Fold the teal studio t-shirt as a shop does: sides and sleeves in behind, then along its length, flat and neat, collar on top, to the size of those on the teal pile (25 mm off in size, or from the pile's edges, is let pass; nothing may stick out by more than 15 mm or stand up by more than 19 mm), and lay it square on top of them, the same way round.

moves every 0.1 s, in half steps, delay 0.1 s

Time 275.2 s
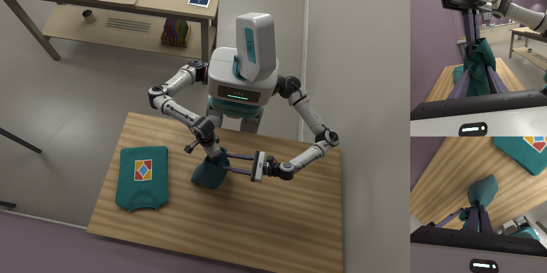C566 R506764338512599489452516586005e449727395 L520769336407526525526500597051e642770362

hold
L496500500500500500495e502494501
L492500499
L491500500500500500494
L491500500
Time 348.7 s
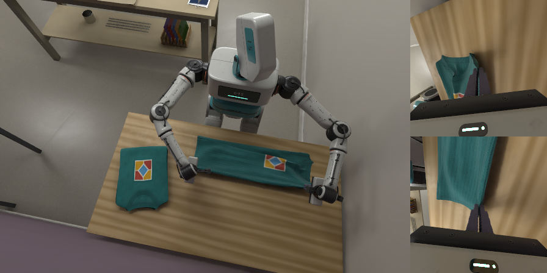C566 R484835347507593535482536408004e446755388 L634834318506595532482532407004e652764368

R495522476502500501500 L495522476
R495520476 L495520476503500499500
R494516478 L497516477503500499500
R496514479 L496514479
R497512481 L498512480501500498500
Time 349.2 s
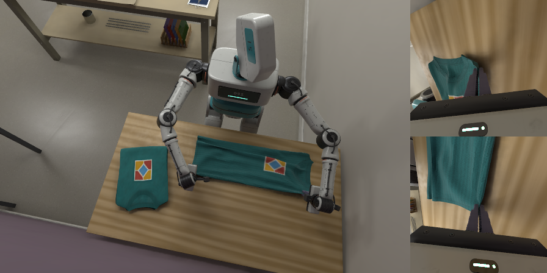C566 R482841340507593537482538409004e454760384 L633840312506593536483536409004e641767361

R497510486 L498510484
R497506492 L498506490
hold
L501500498500502500500
hold
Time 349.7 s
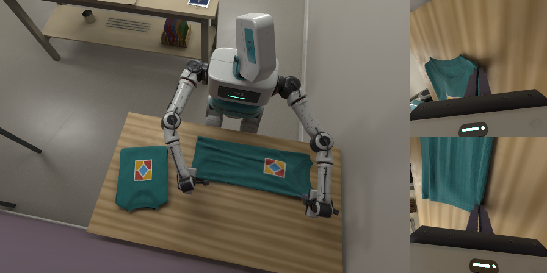C566 R482843337507593537482538409004e458762383 L632843308507593537483537409004e634769358

L500500500
hold
hold
hold
R499502493498500499513 L499502493498500499513
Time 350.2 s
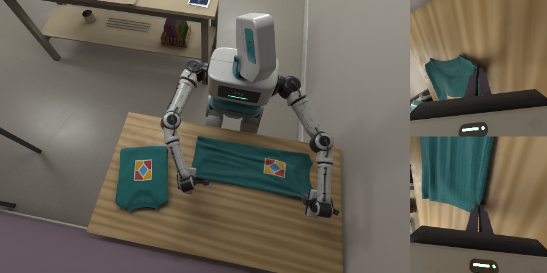C566 R482843337507593537482537409004e457762383 L632843308507593537482537409004e634769358

R497504486496500500526 L498504488496500500526
R496506483490500502500 L498506484490500502500
R496506483483500504528 L497506481485500504515e530490515
R497504481479500504500 L495504481479500504500
R495502481474500504500 L495500481474500504500
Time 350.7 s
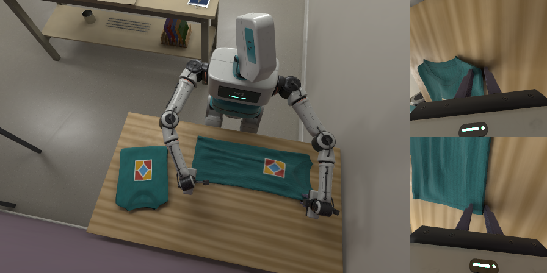C566 R481844333505596528482528406032e455761383 L632844304506596528482528406032e636768359

R496500479473500506500 L495500481473500506500
R496498479473500506500 L495498481473500506500
R498500484476500505500e473476517 L496500483475500507500
R498500488479500504500 L497502488478500506500
R499506493487500501500 L499506493
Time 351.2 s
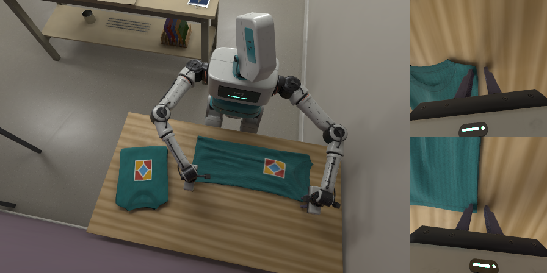C566 R480844328500600504481504402032e446755388 L630844299501600504481504402032e651766367

R500510496 L500510496
R499508493 L498508495499500502500
R497504488 L500504496
R496504483 L500504496
R495502481 L498504495
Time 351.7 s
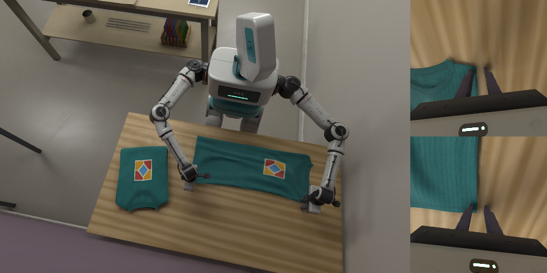C566 R480845326500600500481500402032e445755389 L630845298500600500481500402032e653767369

R497502486 L500502496
R501496494500500500503 L501496498500500500504
R499476497 L501476498
R500458496 L500458496
R499466497 L499468497
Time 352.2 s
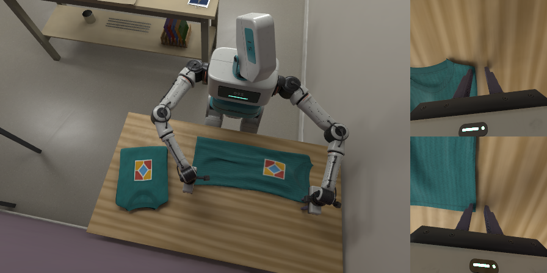C566 R479841323500600500481500402032e447755388 L630841297500600500481500402036e652766369

L500490500
hold
hold
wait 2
R512478503500490500505 L494476513501510498505e508486506
R523454508500480500510 L486454527501518498510e521474518
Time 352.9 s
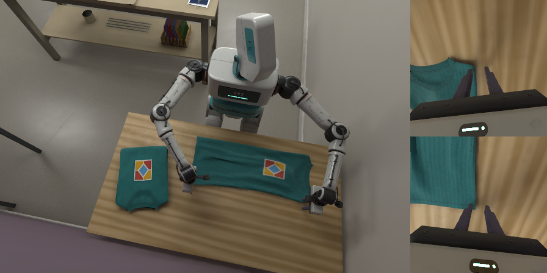C566 R479839323500600500481500402035e446753388 L630839297500600500481500402036e652765368

R526442509499476502500 L484444532500522500500
R528448512500476500515 L483448534500524500514
R529458508500476500500e508470501 L480456535500526500500
R529466508500474500500e512478497 L480466537502526501500
R534474508503472499500e512488497 L479474539500528500500
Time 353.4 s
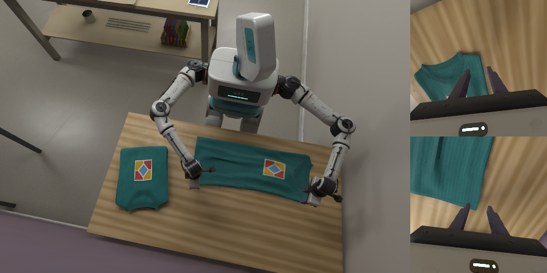C566 R486826325500600500502500400050e447746389 L625825306501600499461500408050e658759373

R535480509503470499500 L476480540500530500500
R535482509501470498500 L474482541500530500500
R537484510502470496503 L473484543500530500503
R538484508503470497500 L473484543498532499500
R541484507503468499500 L472484545498532499504
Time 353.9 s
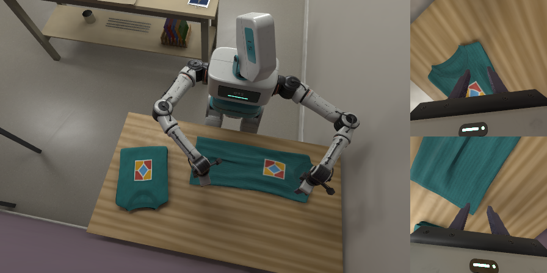C566 R496819328501600501531501405050e451744387 L619819317501600498436499423050e663758378

R541484507501468498500 L471486546500532500500
R541486507501468498500 L471486546500532500505
R541488507501468498500e526490491 L469486546498532499500
R541490507501468498500 L469488546498532499500
R541488505501468498500 L469488547500532500500
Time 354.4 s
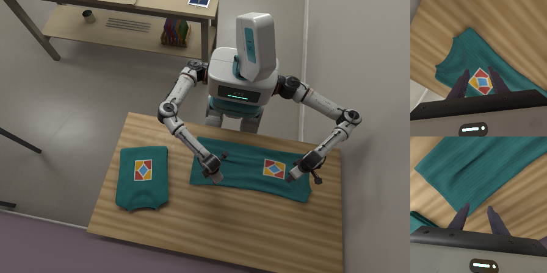C566 R507815330502600503558502419053e457743385 L610815329501600495416498446055e666757382

R541490505503468497503 L469490547501532498500
R542490503503468499500 L469492547499532497500
R542492503501468498504 L467492547498532499503
R542494503501470498500 L467492547500530500500e500488500
R542494503501472498500 L467494547500530500504e497490497
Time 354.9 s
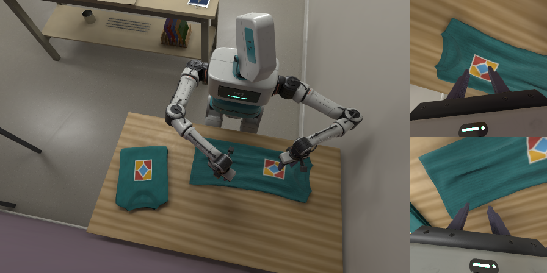C566 R519812331502600506581502441057e466743382 L602812343501600493403499475055e666757383

R542496503501470498500 L467496547500528500500
R540496502501472498500 L467498545500528500500
R539498500501474498500 L467498545500528500500
R538498499501474498503 L468498543498526499500
R537498501501474498500 L469498541498526499500
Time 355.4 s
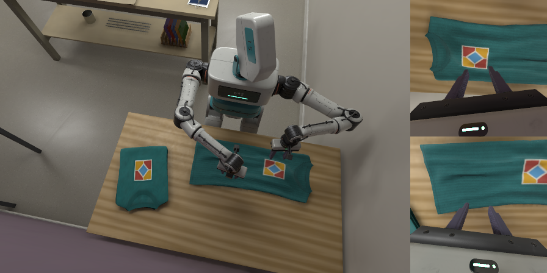C566 R531811332502600507594501465057e476744379 L592811355499600492400500503059e664755381

R535500500501476498500 L471498537500524500500
R522500499501486498500 L482500523
Re509496500 L494500508500504500500
hold
hold
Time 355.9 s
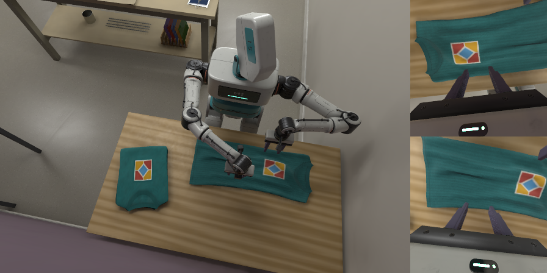C566 R537811332502600509598500481060e483745379 L587811363499600491402501519059e662754377

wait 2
L498500499
R497500501 B500500502
R496500500 L496500498 B500500504
R496500500500502500500 L496500498500502500500 B500500507
R493500501 L494502498 B500500509
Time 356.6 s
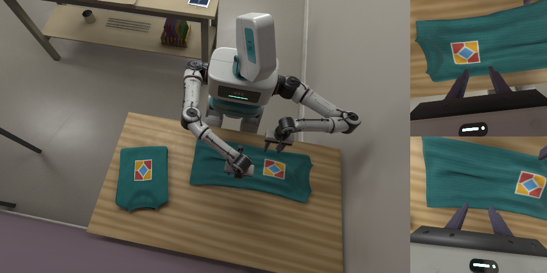C566 R537811332502600509598500481060e483745378 L587811363499600491402500518059e662754377

R489500500500502500500 L493500497500502500500 B500500511
R485500500500504500500 L489500495500504500500 B500500512
R482500501500504500500 L487500494500504500500 B500500514
R480500502500504500500 L485500494500504500500 B500500516
R477500503500506500500 L483500493500506500500 B500500517
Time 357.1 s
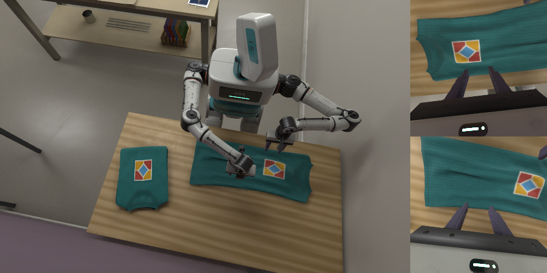C566 R540811331502600508599500483060e482745376 L588811364499600491401501517059e663754380

R475500502500508500500 L480500491500506500500 B500500519
R472500503500506500500 L478500490500506500500 B500500520
R469500502500506500500e472490503 L478500490499508502500 B500500521
R466500503502508501500 L477500488499508502500e483492484 B500500522
R466500503502508501500 L475500487500508500500 B500500523
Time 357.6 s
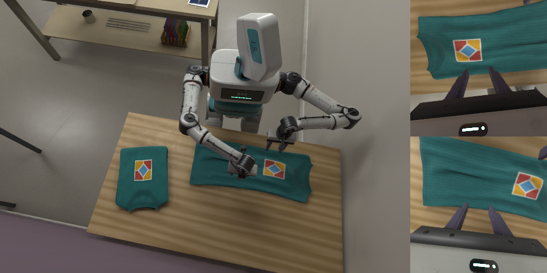C566 R541811331502600508599500484060e480744372 L590811364499600491401500516059e664754384

R464500502500508500500 L472500488500508500500 B500500523
R462500503500510500500 L471500487500508500500 B500500523
R462500503500510500500 L471500487500510500500 B500500523
R460500502500508500500 L471500487500510500500 B500500523
R460500502500508500500 L472500488500508500500 B500500523
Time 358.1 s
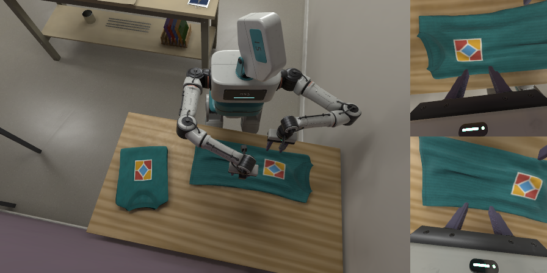C566 R542811331502600508599500485060e478743367 L590811365499600491401500515059e663753387

R462500503500510500500 L472500488500508500500 B500500522
R463500504502510501500 L472500488499510502500 B500500521
R464500502502508501500e468494508 L472500488499510502500 B500500520
R464500502500508500500 L473500486500508500500 B500500519
R464498502500508500500 L475500487500508500500 B500500518
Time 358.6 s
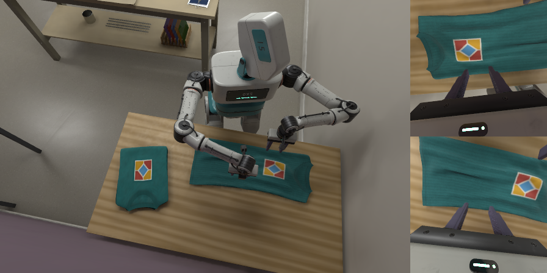C566 R542811331502600509599500484060e475742362 L590811365499600491401500515059e663753391

R466500503500508500500 L476500490500508500500 B500500516
R471500502499506502500 L478500490500506500500 B500500514
R473500501499506502500 L480500491500506500500 B500500513
R476500500502506501500 L482500492500506500500 B500500511
R480500502502504501500 L483500493500506500500 B500500509
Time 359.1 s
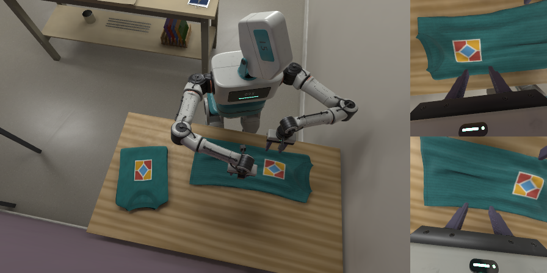C566 R541811332501600508599500484060e472742359 L589811364499600492401500516059e661752393

R481502503500504500500 L487500494 B500500507
R484500502500504500500 L489500495499504502500 B500500505
R487500501 L491500496
R491500500500502500500 L493500497500502500500
R493500501 L494500498
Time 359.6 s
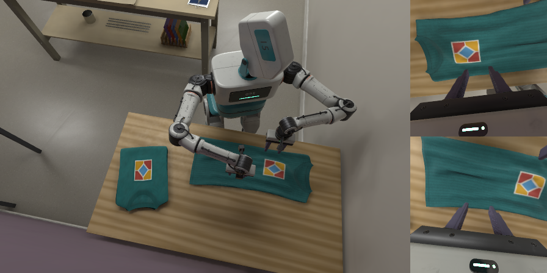C566 R539811332501600509598500482060e470743359 L588811363498600492402500518059e660752393

R496500500500502500500 L496500498
R498500499
hold
hold
R506502501 L493502501
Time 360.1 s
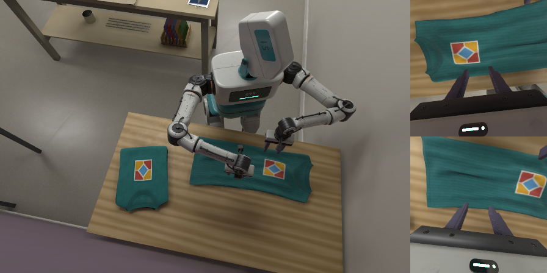C566 R537811332502600508598500481060e469743359 L587811363498600492402500518059e659752392

R515506500 L487506501500500500503
R524510500 L478512501
R532514501 L469514502
R540520502 L461518505
R543524501498500499503 L456524505500500500504
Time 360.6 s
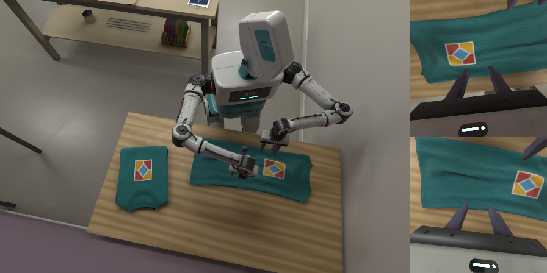C566 R544814332501600509598500481060e473744358 L581814363499600492402500518062e655753389

R546530500 L455530502
R546534500 L455534502502500501500
R542538503498498499500e540512493 L459540504
R538542503497498501503 L464542502
R530544502 L471544501500500500503
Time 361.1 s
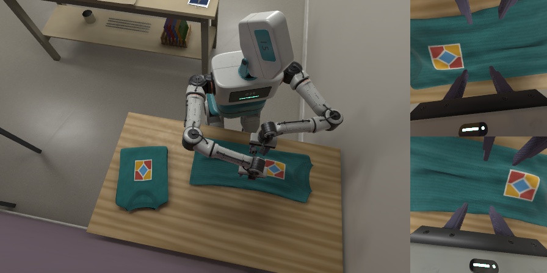C566 R555822332501600508598500482063e484748355 L570822364499600493402500518063e645757382

R519546502 L481546498
R510546502498500499500 L490546498
R506548502 L496546498502500501500
R504546502498500499500 L498546499e494520499
R499544502498500499500 L500544500e496516500
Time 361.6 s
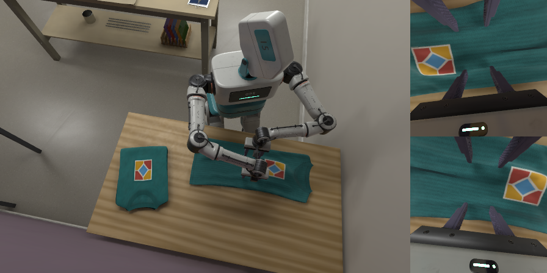C566 R560836333501600507598501482065e490755354 L565836364499600494402500518066e640764380

R499538502 L501538498500500500500
R499532502498500499500 L501532498
R500524500 L500524500
R498516499 L500514500500500500497
R498508499 L500508500502500501496
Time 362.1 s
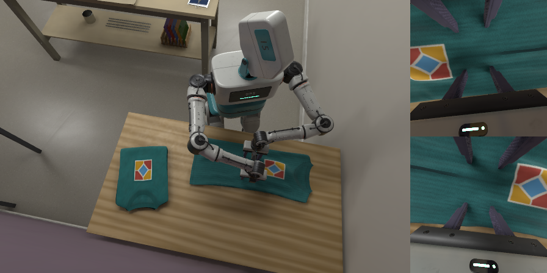C566 R560845333501600505598500482065e490759354 L565845364499600494402500518066e639769380

L500508500502500501509
R498506499499500502494 L500508500500500500492
hold
R498506499500500500494
hold
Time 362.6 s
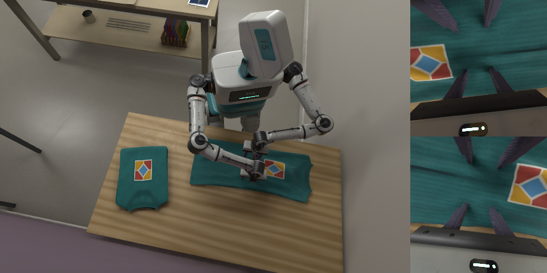C566 R560845333501600505598500482065e490760354 L565845364499600494402500519060e639769380

R498506499502500501500
hold
hold
R500506500500500500493 L502506501503498499494
Re503496499
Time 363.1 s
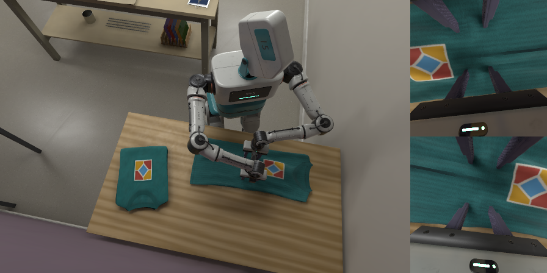C566 R560845333501600505598500482052e490760354 L565845364499600494402500518053e639769380

hold
L502508501500500500500
hold
R498506499502500501494 L502508501500500500494
hold
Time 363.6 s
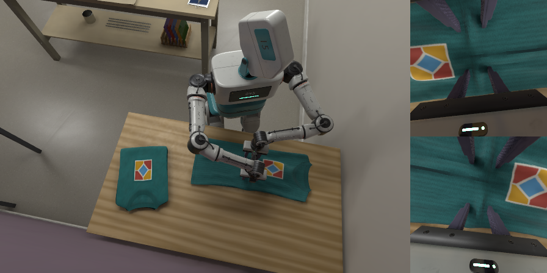C566 R560845333501600505598500482046e490759354 L565845364499600494402500518047e639769380

hold
hold
R499506502500500500494 L502508501503500499493
hold
hold
hold
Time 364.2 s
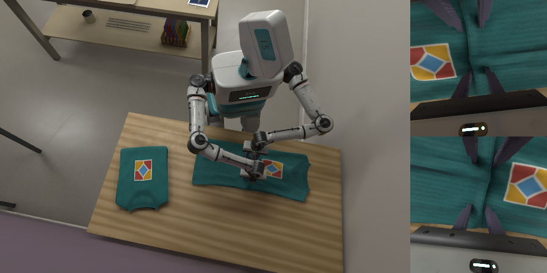C566 R560845333501600504598500482041e490759354 L565845364499600495402500518041e639769380

R497506501502500501493 L502508501500500500494
hold
R500506500
hold
R500506500502500501494 L503508499500498500493
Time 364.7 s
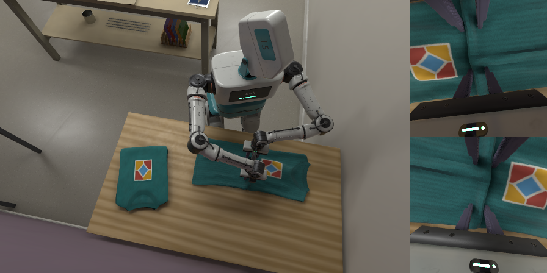C566 R560845333501600505598500482034e490759354 L565845364499600494402500519035e639769380

hold
L502508501
R499506502500500500500 L502508501503500499500
R499506502500500500494 L502508501503500499493
hold
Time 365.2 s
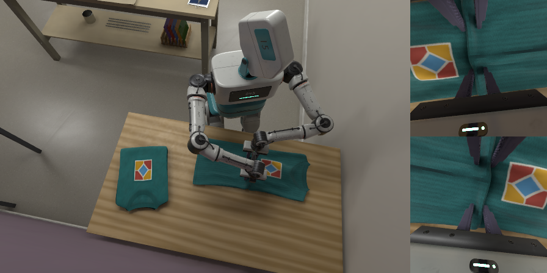C566 R560845333501600505598500482023e490759354 L565845364499600495402500518023e639769380

hold
hold
R498506499502500501491 L502508501500500500492
hold
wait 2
R500506500500500500492 L504508500501500498492
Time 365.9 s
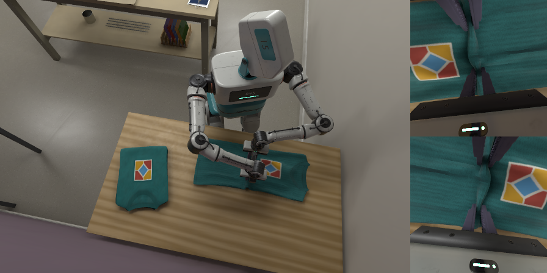C566 R560845333501600505598500482015e490759354 L565845364499600494402500518016e639769381

R500506500500500500492 L504508500501500498492
L502508501503500499495
L502508501502500501495
hold
hold
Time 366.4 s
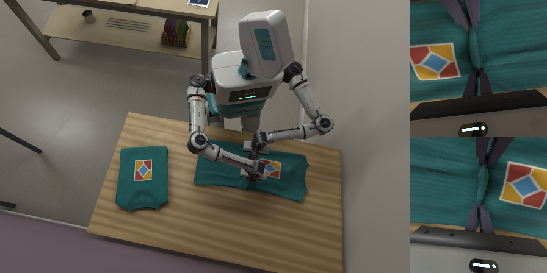C566 R560845333501600505598500482009e490759354 L565845364499600495402500519008e639769381

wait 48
R500496500 L502498501
R500488500 L502488501
R500478500 L501480498
R500472500 L500474500
R500470500 L500470500
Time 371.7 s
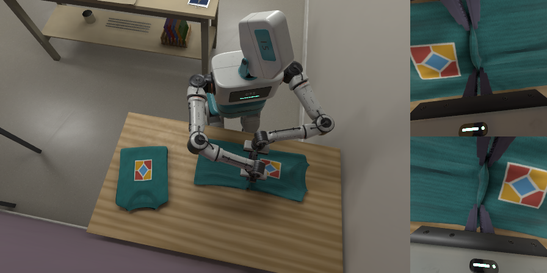C566 R560842333501600505598500482008e490758354 L565842364499600495402500518008e640768381

R500468500 L500466500499498497500
R500464500 L500464500
R497464501501500498500e497476501 L499464502
R500462500 L500460500
R500458500 L500458500501500498500e499472497
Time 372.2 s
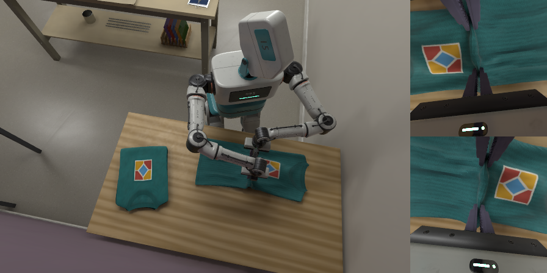C566 R560834333501600505598500482008e489753354 L565834364500600494402501518008e639763380

R500454500499500497500e500488500 L501456498e494466498
R500454500e492478503 L500456500501500498500
R500452500 L500452500499500497500
R500450500499500497500 L500450500499500497500
R500450500 L500450500500500496500
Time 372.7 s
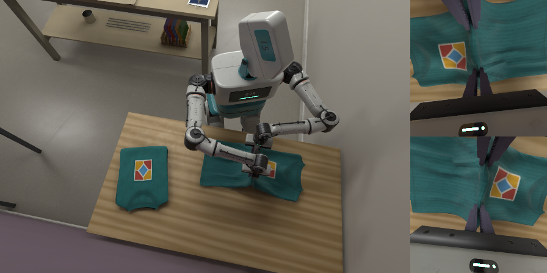C566 R559821333503600505598498482008e487746355 L565822364501600494402502518008e638755380

R498448499502500496500 L500448500
R500444500500500496500 L500444500500500496500
R499444502500500496500e492472508 L500442500500500496500
R500442500498500495500e490470509 L500442500499500493500e486458503
R500442500499502493500e488474508 L500442500499502493500e483440508
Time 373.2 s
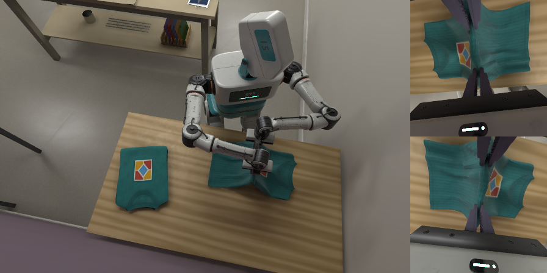C566 R559807333507600504598494482008e484740357 L565807364505600494402506518008e635746380

R499440502499502493500 L500440500500502491500e481430514
R500440500500502491500 L502440501498502490500e479430517
R498440499498502490500 L502440501498502490500e479434519
R497440501498504490500 L503442499498502490500e476432525
R497444501498504490500 L501444498498504488500e475434528
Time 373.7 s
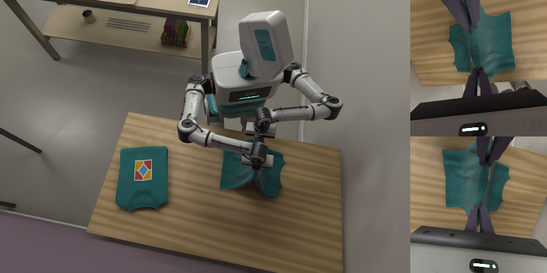C566 R559788333515599502597486480008e480733359 L565788364513599492403515520008e630729383

R498444499498504488500 L503444499498504488500e475440528
R496446500498508488500 L503446499498508490500e476446529
R494446499498512490500 L504446495496512489500e479450532
R489448500498516490500 L507448494496516489500e479454532
R487450501496520489500 L507450494496520489500e483456534
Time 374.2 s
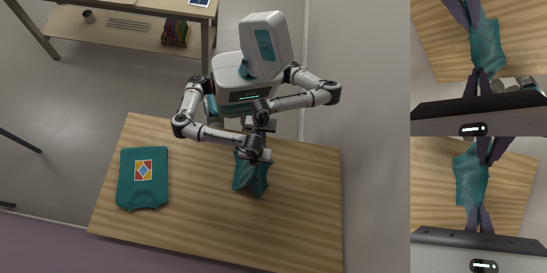C566 R558773333525597499593476474008e475728362 L566773363522597489406524526008e623712391

R484454502496522489500 L508454492496522489500e486460533
R484460502497522492500 L508458492496522489500e489466530
R486468503496522494500 L505466493497522492500e495478522
R485474504498522495500 L505474493496522494500e503490512
R484478506498522495500 L505478493496522494500e507494509
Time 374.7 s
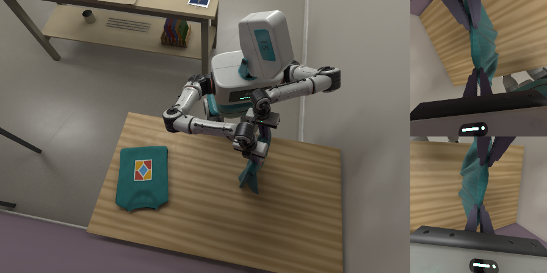C566 R554761334532594489584467457008e467724367 L568761362527594480416533543008e620703400

R486480507497520497500 L504480495498522495500e506488516
R486482507497520497500 L504482495497520497500e505482524
R486484507499520497500 L504486495497520497500e507486518
R485486509499520497500 L502486494499520497500e509496508
R485490509499518497500 L501488494499520497500
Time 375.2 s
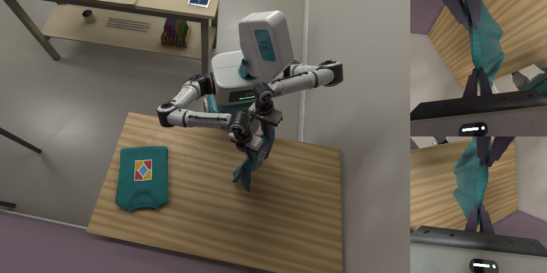C566 R550755336533593481572462442008e462721371 L569756360526592472428538558008e622700404

R484490506498518499500 L499490493499520497500
R485492509498518499500 L498492495498518499500
R488494508498518499500 L500494496498518499500
R488494508498516499500 L500494496498518499500
R488496508500514500500 L500496496498516499500
